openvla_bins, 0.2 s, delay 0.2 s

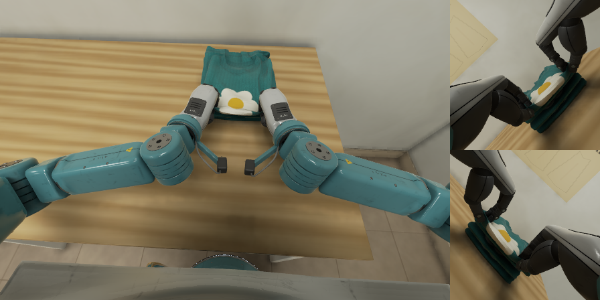R 92 -97 508, -4 -11 99, -14 -98 -11, 0, tips 12 36 125, 17 51 125, 4 52 125. L -32 -105 511, 10 -10 99, -23 97 13, 4, tips 16 -38 123, 21 -57 125, 4 -57 124. Base. Camera 1267, 0 -51 -86

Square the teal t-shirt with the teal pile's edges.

128 128 128 128 128 128 0 128 128 128 128 128 128 128 128 128 128 129 128 128 128 128 0 128 128 128 128 128 128 128 128 128 128 128 128
